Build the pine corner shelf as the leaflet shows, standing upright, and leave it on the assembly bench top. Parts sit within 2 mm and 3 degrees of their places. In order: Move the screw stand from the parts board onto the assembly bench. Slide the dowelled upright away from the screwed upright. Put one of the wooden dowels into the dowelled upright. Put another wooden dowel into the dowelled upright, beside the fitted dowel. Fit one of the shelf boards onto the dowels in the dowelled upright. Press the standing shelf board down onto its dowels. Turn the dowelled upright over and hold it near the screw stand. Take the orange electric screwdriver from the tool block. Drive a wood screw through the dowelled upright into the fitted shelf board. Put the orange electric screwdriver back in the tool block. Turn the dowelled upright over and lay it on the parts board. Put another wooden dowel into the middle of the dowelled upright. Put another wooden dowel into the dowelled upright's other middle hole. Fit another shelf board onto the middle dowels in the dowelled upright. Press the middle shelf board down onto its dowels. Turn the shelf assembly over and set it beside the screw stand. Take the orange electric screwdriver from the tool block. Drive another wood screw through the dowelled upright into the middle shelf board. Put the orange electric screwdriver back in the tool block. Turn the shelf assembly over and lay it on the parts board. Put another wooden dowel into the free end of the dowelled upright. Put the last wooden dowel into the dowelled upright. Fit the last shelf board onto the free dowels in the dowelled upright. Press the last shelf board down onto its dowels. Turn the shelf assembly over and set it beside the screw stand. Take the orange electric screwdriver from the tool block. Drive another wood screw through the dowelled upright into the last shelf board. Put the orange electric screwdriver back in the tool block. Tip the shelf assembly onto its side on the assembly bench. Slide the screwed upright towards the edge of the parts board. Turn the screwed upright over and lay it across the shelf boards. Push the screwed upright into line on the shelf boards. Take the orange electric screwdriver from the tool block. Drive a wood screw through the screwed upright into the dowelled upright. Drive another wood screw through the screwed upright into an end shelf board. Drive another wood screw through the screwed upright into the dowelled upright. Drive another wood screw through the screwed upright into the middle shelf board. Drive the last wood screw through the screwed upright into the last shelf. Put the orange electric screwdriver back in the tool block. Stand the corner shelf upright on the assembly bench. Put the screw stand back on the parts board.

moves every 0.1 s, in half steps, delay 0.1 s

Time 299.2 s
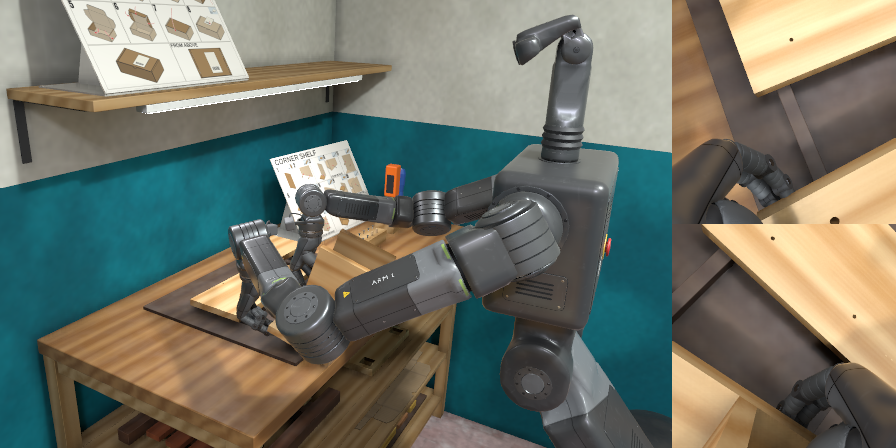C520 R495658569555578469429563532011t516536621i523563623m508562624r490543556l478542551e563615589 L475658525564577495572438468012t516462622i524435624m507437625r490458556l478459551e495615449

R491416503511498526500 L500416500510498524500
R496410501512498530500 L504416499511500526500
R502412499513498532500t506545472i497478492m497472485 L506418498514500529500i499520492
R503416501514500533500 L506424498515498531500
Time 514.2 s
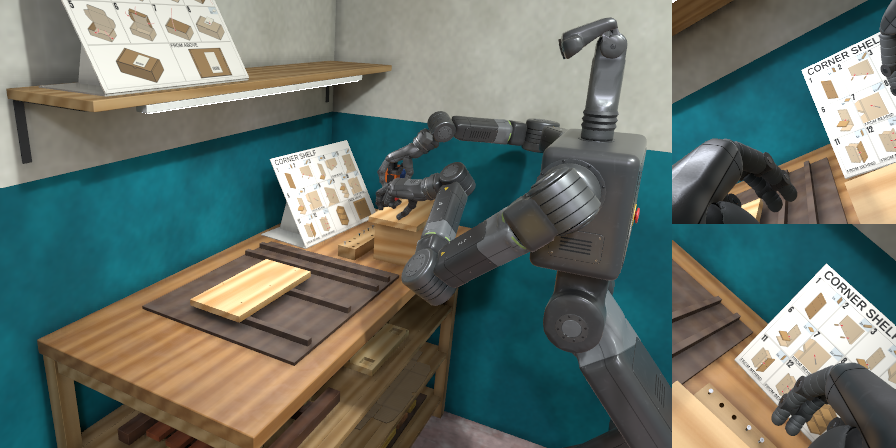C520 R548620669490599497406492533038t515521624i523574625m506574625r490540566l478539560e654579672 L542625623468587538584544469038t515480624i524427626m506427626r490460566l478461560e555631531

R501476496e498524494 L499476496e463440498
R501468497e496520493 L499470496e484450497
R501466497e495514491 L501466497e499462498
R501470497e494514489 L501468497e504468499
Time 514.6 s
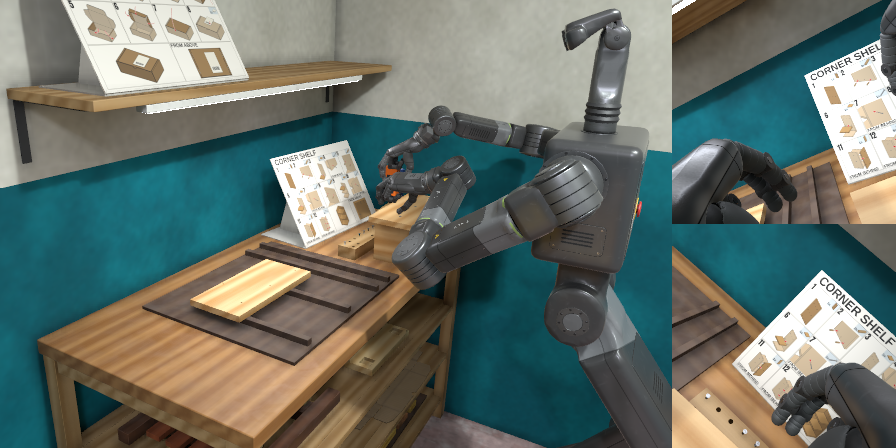C520 R548615669490599497406492533038t515521624i523574625m506574625r490540566l478539560e653583671 L542619623468587538584545469038t515480624i524427626m506427626r490460566l478461560e549622530

R501478497e492518490 L501478496e502476499
R499486498e492524490 L501486496e502486499
Re491522492
hold
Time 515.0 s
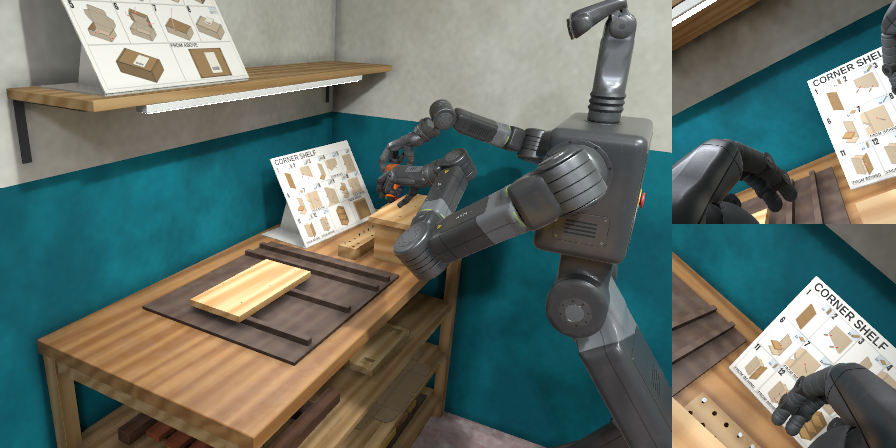C520 R548611669490599497406492533038t515521624i523574625m506574625r490540566l478539560e651587669 L542616623468587538584544469038t515480624i524427626m506427626r490460566l478461560e549616530

L501498497
hold
hold
B503501495
B511502481
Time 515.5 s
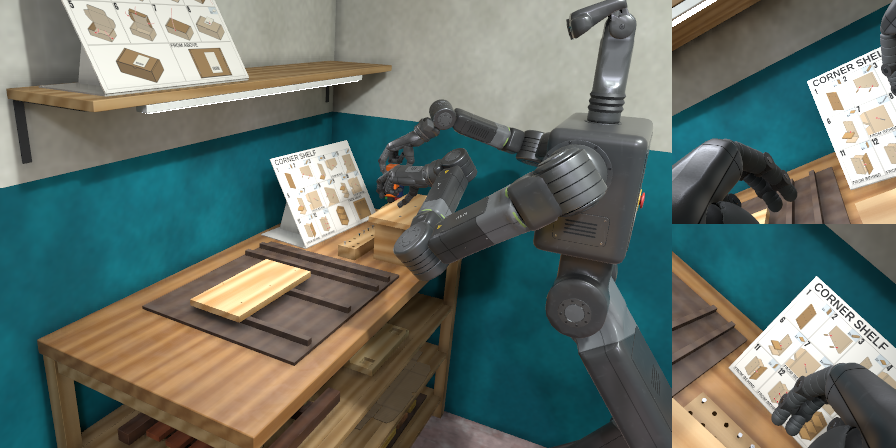C520 R548611669490599497406492533038t515521624i523574625m506574625r490540566l478539560e651588669 L542616623468587538584544469038t515480624i524427626m506427626r490460566l478461560e549616530

B522504462
B529505448
B532505445
B528505453
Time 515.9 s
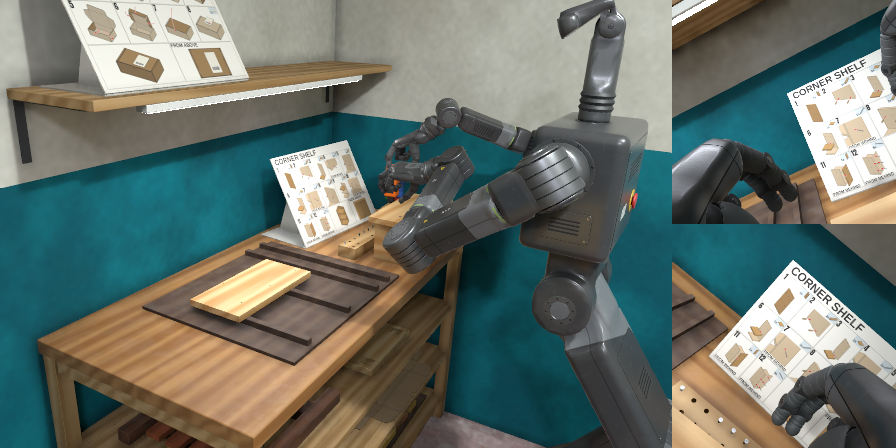C520 R554611679490599498410491542038t515521624i523574625m506574625r490540566l478539560e656588669 L544615634472587541580545461038t515480624i524427626m506427626r490460566l478461560e541616540

B519503468
hold
hold
hold
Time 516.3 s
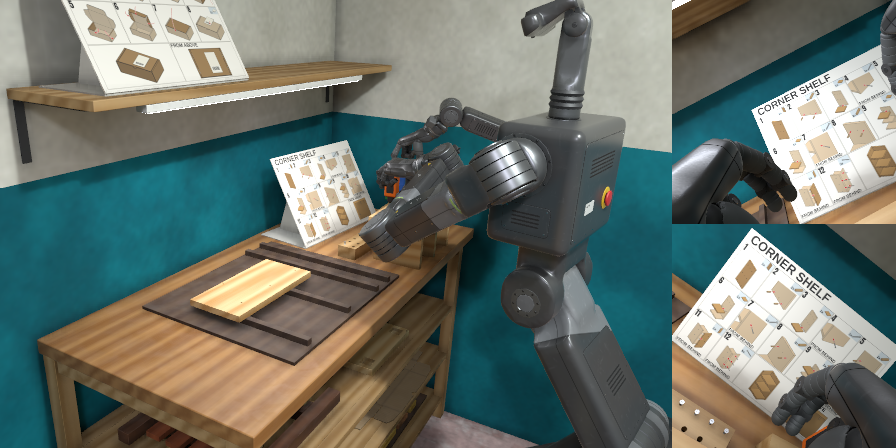C520 R559612690490599498414492551038t515521624i523574625m506574625r490540566l478539560e661588669 L544616647476587543576544453038t515480624i524427626m506427626r490460566l478461560e534616553

hold
hold
hold
hold
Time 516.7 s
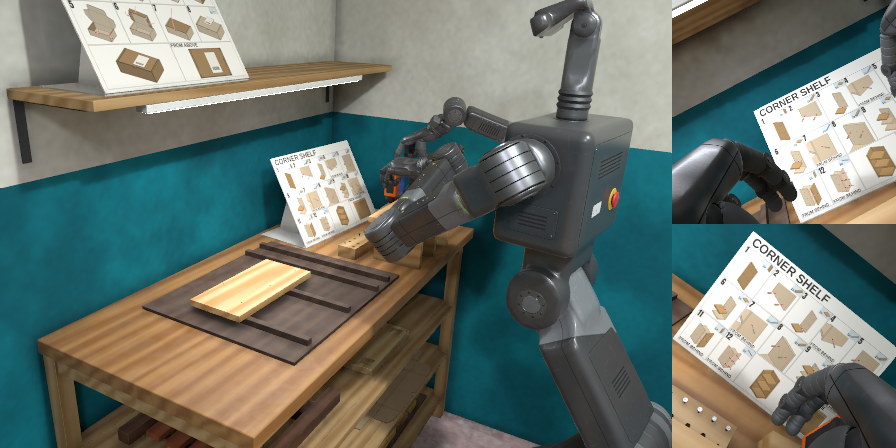C520 R560611689489599499414492550038t515521624i523574625m506574625r490540566l478539560e660588669 L546616645476587543576545453038t515480624i524427626m506427626r490460566l478461560e535616552

hold
hold
R499502498498500494500 L495500498496500493500
R496508499494500489500 L488504502490500484500
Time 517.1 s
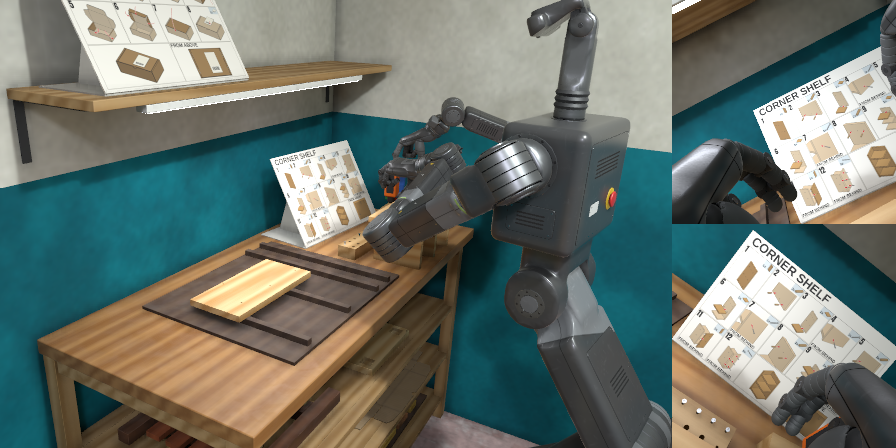C520 R560611689490599499414492550038t515521624i523574625m506574625r490540566l478539560e660588669 L545616646476587543576544453038t515480624i524427626m506427626r490460566l478461560e534616552

R490512501491500486500 L480508505485500475500
R492514501490500484500 L479508505482498472500e492478513
R492516501490500482500 L477510506479498469500e482466515
R492516501489500480500 L477508506481500469500e477460514
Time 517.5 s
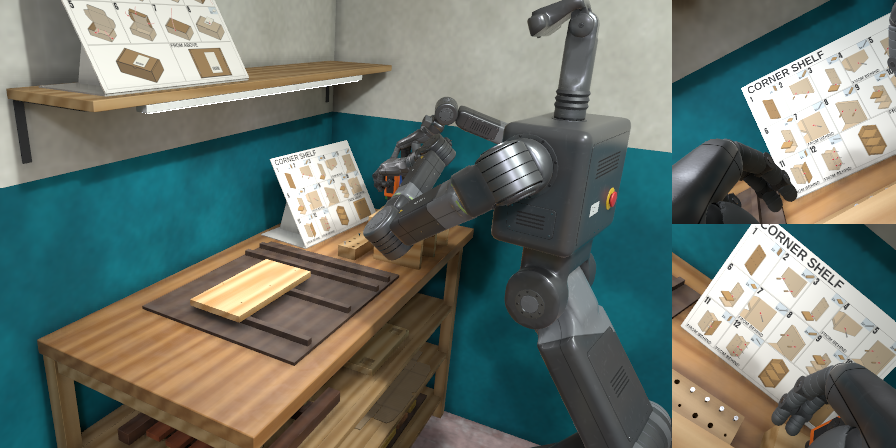C520 R559614690499600493414503551038t515521624i523574625m506574625r490540566l478539560e655588670 L542618646490594534582527450038t515480624i524427626m506427626r490460566l478461560e534614554

R492518503489500480500 L478510503481500469500e479464513
R492518503488500479500 L476510504481500469500e488468515
R492520501488500479500 L477510506479498469500e491468516
R491516503489500480500 L479510507481500469500e489462517
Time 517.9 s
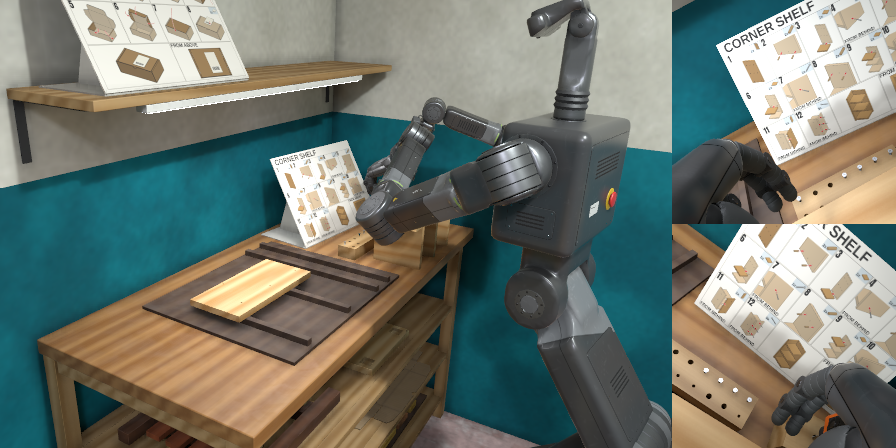C520 R558619690514598484415520549038t515521624i523574625m506574625r490540566l478539560e645587670 L538621648512597519585500448038t515480624i524427626m506427626r490460566l478461560e530607557

R492520503489500480500 L479512505481500469500e486458515
R492516503489500480500 L476510504481498470500e489456517
R492516501490500482500 L478510503481498470500e493458517
R494512500493500486500 L482510504483500474500e496458518
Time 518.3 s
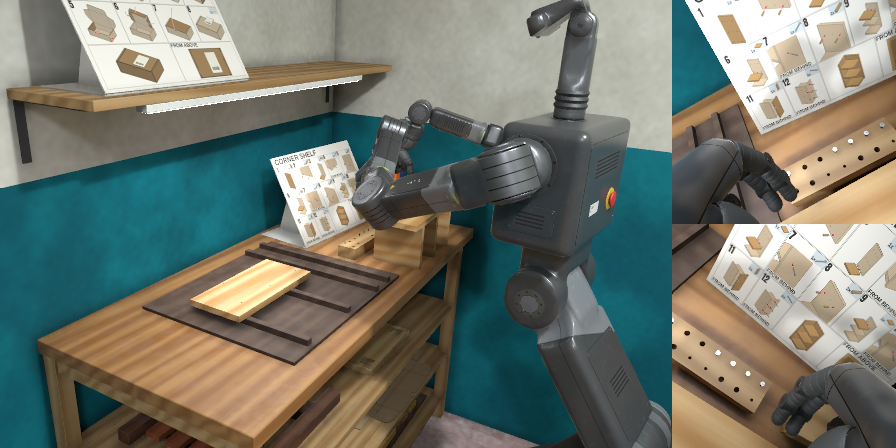C520 R556623691528593476420536547038t515521624i523574625m506574625r490540566l478539560e635585668 L534624649534594505583473451038t515480624i524427626m506427626r490460566l478461560e527599560

R496510499494500489500 L484508503487500479500e500464519
R497506499495500491500 L488506502490500484500e503472516
L493502498495500491500
hold
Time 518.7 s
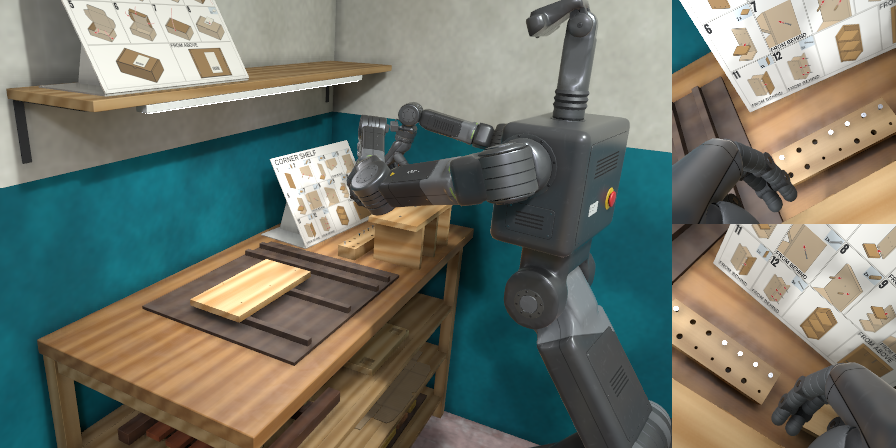C520 R555626692536589471423546545038t515521624i523574625m506574625r490540566l478539560e629584667 L531626650549587496577455455038t515480624i524427626m506427626r490460566l478461560e527592563

R501498497
L501496497
hold
hold
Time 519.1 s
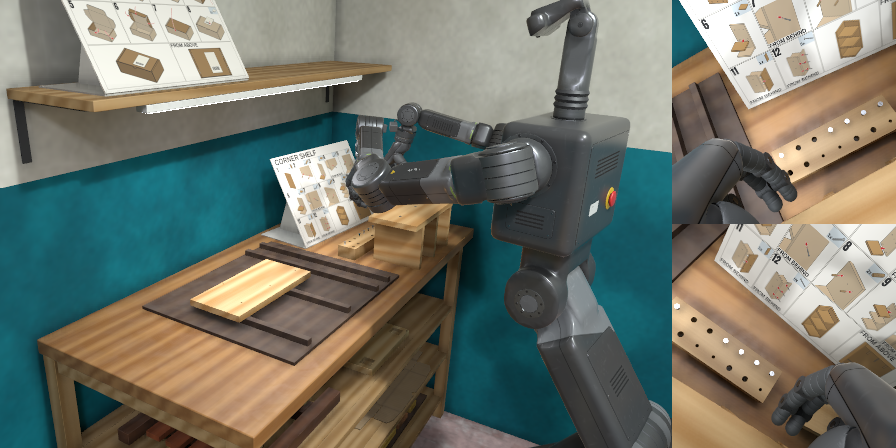C520 R556626692536588470423546545038t515521624i523574625m506574625r490540566l478539560e628584667 L531626650550587495576453455038t515480624i524427626m506427626r490460566l478461560e527591563

R499516496497500491500 L501518497495500491500e504494505
R499536496492500482500 L501536497492500484500e506490511
R497546497488500479500 L497546499489500480500e512488515
R501544497489500480500 L497544499489500480500e517484518
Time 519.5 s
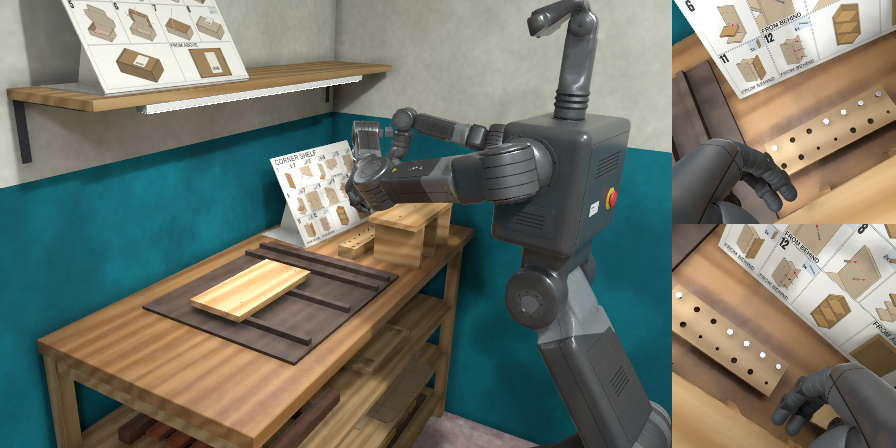C520 R556631692543584467428554543038t515521624i523574625m506574625r490540566l478539560e624584665 L531631650556582491573446457038t515480624i524427626m506427626r490460566l478461560e528590564

R510538492490500484500 L508538493490498484500e512492511
R521528487494500487500 L521526487494498489500e502500499
R529516480 L527516480e488506489
R529502480 L527504480499500498500e482502485
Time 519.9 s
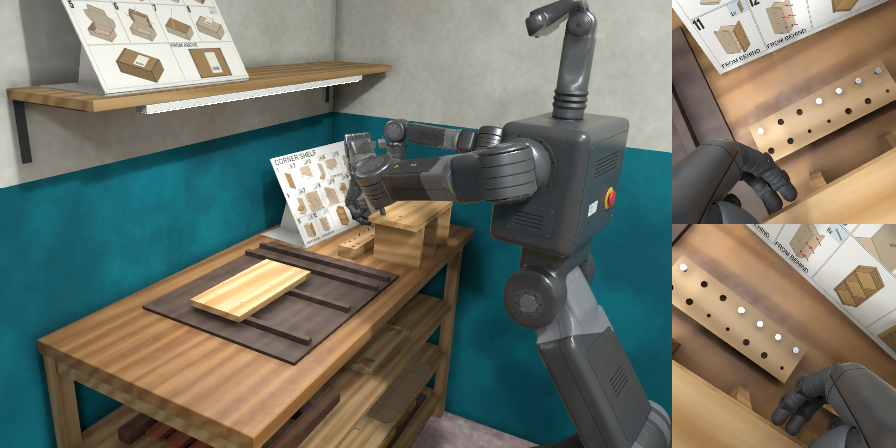C520 R558639690552576461434565539038t515521624i523574625m506574625r490540566l478539560e617585662 L534638649565575487567436462038t515480624i524427626m506427626r490460566l478461560e529589566

R521498487 L518498485e489500491
hold
Ri500499500
R499496496i500498500
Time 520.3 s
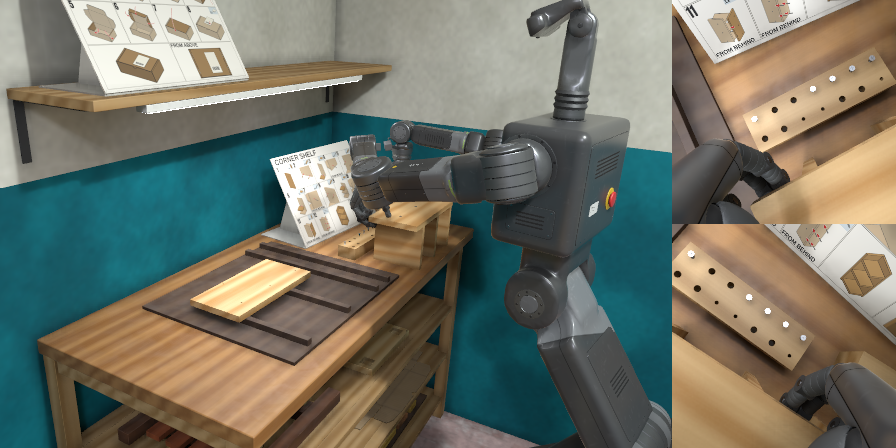C520 R562639688552576462434564539038t515521624i523575625m506574625r490540566l478539560e623588664 L537639647565575487566436462039t515480624i524426626m506427626r490460566l478461560e526589564

Li500502499
hold
Ri501498500
R501496496
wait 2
Ri499497500 Li500501500
hold
Rt500504500i499499500m500495500 Lt500495500i500499500m500505499
R502494495 Lm500505499
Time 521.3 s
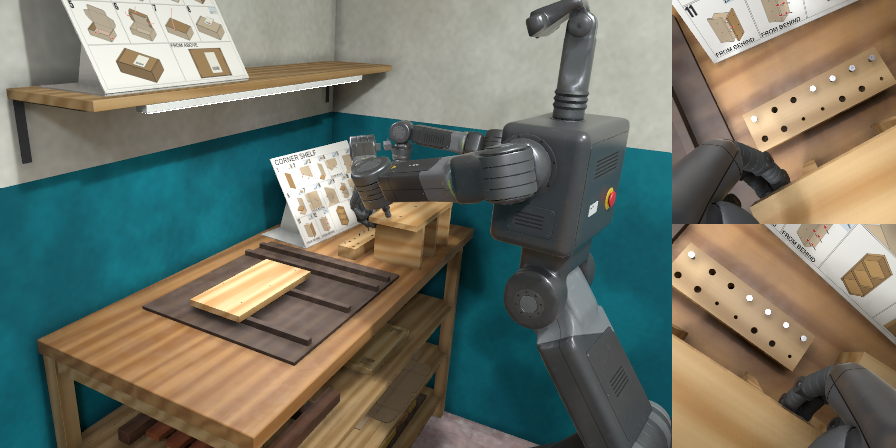C520 R561639688552576462434565539038t515521624i524574626m506574625r490540566l478539560e623588664 L537639647565575487566436462039t515480624i524427625m506427626r490460566l478461560e526589564

Rt500504500m500494500 L501494496m500505500e498490501
Rt500504500m500494500 L502494495t500501500i500499500m500504500e496486499
R501494497i500498500m500494500 Lm500504500e496486501
R501494496t501509498i500493499m500495498r500500499 Li500499500m500505500
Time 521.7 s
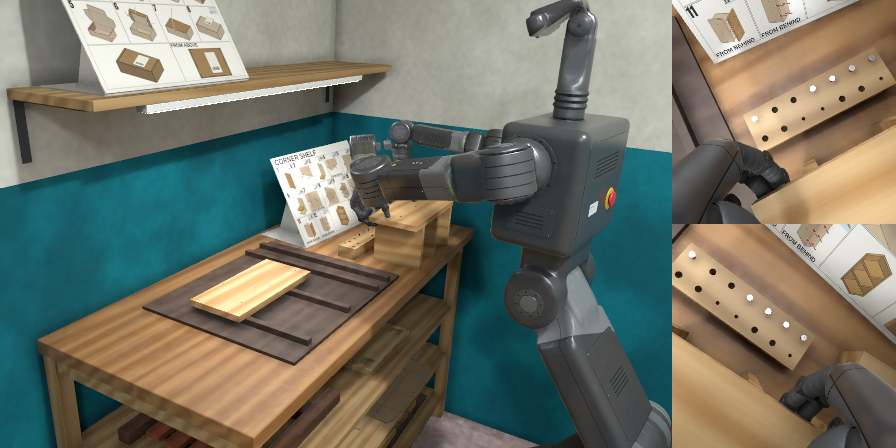C520 R562638688552576462434565539032t515524624i523575626m506568626r490540566l478539560e623588664 L537638647565575487566436462033t515476624i524425625m506432625r490460566l478461560e526588563

R502492495t503531489i499482496m499486493r500500497l500500498 L501494497e499488503
Rt506547475i497473491m499477487l501500497 L502494495t501489498i499505499m500504498l501500499e497486503
Rt507550470i497472490m499475486r500500497 Lt504467489i498516497m499513494r500499498l501499498
R499496498t507550469i497473490m498473485r500500497l501501497 L501494497t506451475i497526493m499521488r500500497l501500497
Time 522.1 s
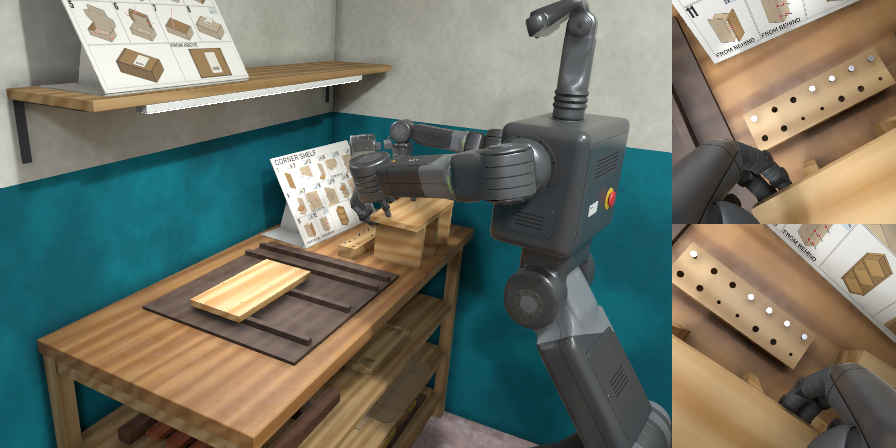C520 R562638688553576461435565539024t515528623i523570625m507565625r490540564l479539558e623587664 L537638647565575487566436462032t515477624i524425625m506436625r490460566l479461560e525586563

R499498498t507548470i497474491r500500497 Lt507450471i498524492m499524486r500500497
R499500498t508547471r500500497l500500498 L497500499t507449470i498524492m498526485r500500497l500500497
Ri498476492r500500497l500500498 L497502499i498523492m498527485r500500497
R500500500 Lr500500497l501499498
